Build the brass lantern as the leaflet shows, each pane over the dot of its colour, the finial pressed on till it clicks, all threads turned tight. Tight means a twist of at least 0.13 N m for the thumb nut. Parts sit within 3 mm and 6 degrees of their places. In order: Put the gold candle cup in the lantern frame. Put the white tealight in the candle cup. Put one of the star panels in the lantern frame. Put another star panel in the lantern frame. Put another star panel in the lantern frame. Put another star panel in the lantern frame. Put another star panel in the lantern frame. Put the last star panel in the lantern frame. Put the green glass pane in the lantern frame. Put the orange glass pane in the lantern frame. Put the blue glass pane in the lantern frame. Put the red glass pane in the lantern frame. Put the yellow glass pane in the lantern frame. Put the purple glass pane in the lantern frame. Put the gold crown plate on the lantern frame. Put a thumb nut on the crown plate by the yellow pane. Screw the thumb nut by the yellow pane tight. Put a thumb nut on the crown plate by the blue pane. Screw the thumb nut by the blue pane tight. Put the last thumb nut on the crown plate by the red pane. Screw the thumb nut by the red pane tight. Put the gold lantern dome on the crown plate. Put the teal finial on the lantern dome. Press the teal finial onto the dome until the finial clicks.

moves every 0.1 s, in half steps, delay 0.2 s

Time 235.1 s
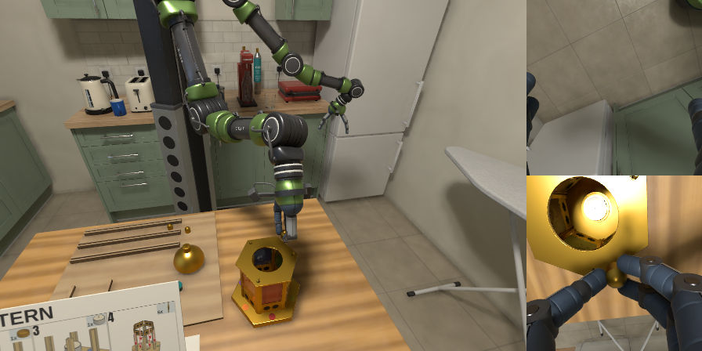C533 R516607352499600500480500598007t500487644i512511646m488509646e458566437 L599632575500600500405500531126t500575645i512426647m488426647e534548571

Rt500514494i500487494m500487494
hold
hold
hold
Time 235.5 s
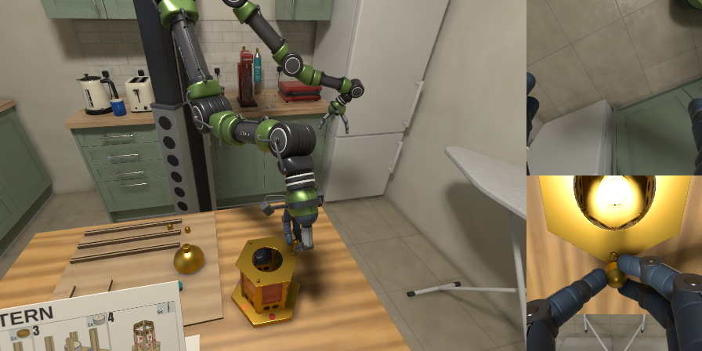C533 R521609349500600500470500595007t500486644i512511646m488509646e461563433 L599632575500600500405500531126t500575645i512426647m488426647e533548571

hold
hold
hold
R498498504
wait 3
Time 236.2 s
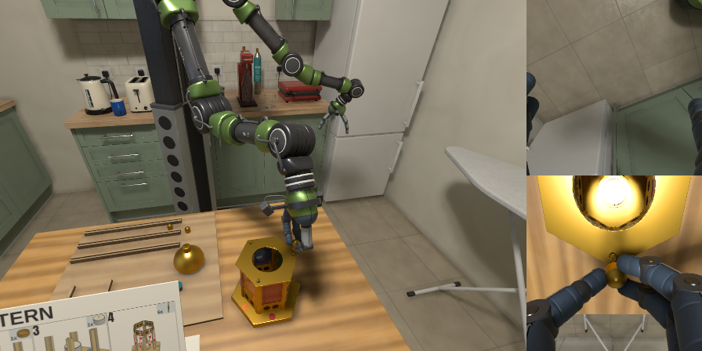C533 R520609349500600500470500595007t500486644i512511646m488509646e461563433 L599632575500600500405500531126t500575645i512426647m488426647e534548571

hold
R494504496506500500500
R492510492510500500500
R490514492512500502500
R492514494510500502500
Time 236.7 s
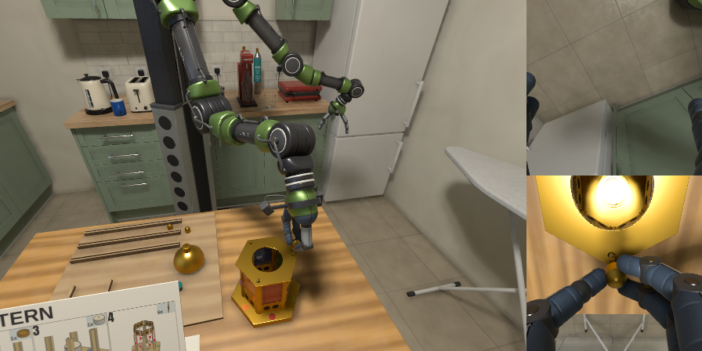C533 R520610349500600502470498595007t500486644i512511646m488509646e462563432 L599632576500600500405500531126t500575645i512426647m488426647e534548571

R494512496
R496510498504500500500
R498508500
R498508502
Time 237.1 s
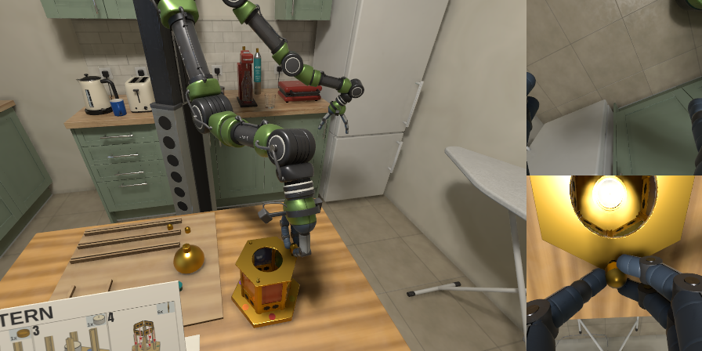C533 R519612348499600507470493595007t500486644i512511646m488509646e462562430 L599632575500600500405500531126t500575645i512426647m488426647e534548571

R498508502
R498508502500508500500
R496506502500544500500
R496502502500588500500
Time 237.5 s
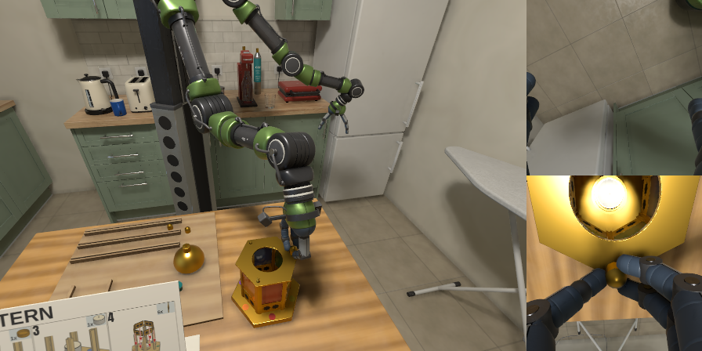C533 R519614348499600508470492595007t500486644i512511646m488509646e462562430 L599632576500600500405500531126t500575645i512426647m488426647e534548571

R496500502500622500500
R496500502498638500500
R496500502498644500500
R496498502498646502500
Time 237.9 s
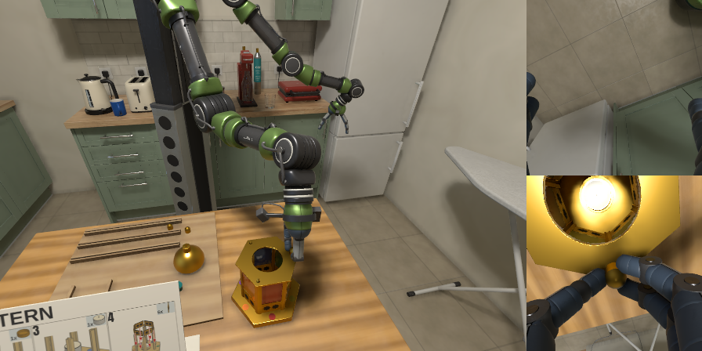C533 R519615348503600508514492599007t500486644i512510646m488509646e466559428 L599632575500600500405500531126t500575645i512426647m488426647e534548571

R496498502500646502500
R496500502500646502500
R496500502500646502500
R496498502500638502500
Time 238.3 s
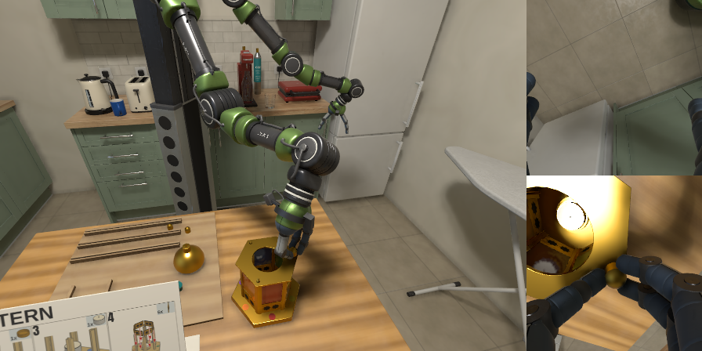C533 R519615348508600503580492559007t500486644i512510646m488509646e473553421 L599632575500600500405500531126t500575645i512426647m488426647e534548571

R496498502500602502500t500513495
hold
R496498500502524500500
hold
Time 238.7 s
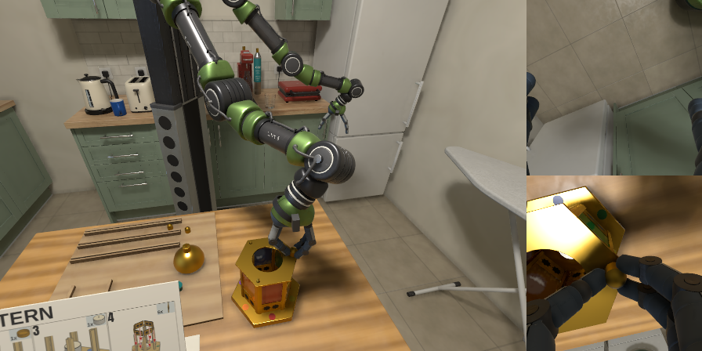C533 R519615348507600497600493495007t500486645i512510646m488509646e478545415 L599632576500600500405500531126t500575645i512426647m488426647e534548571

hold
hold
Rt500507497i500494497m500493497
Rt500499500i500499500m500499500
